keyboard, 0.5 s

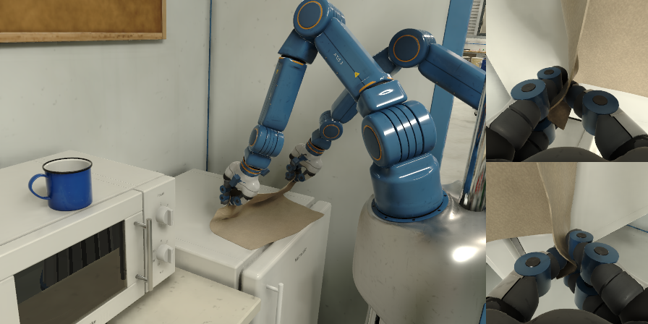R 193 473 1344, -37 87 34, -64 -50 58, 0, tips 0 -6 116, 17 8 119, -20 2 117. L -8 474 1132, -36 87 34, 64 50 -58, 0, tips 0 4 115, 18 -8 120, -18 -6 118. Camera 1426, 1 31 95, 100 -5 0

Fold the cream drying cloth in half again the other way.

R> d33 f27 s30 i5 j5 L> d31 f24 s28 i5 j5
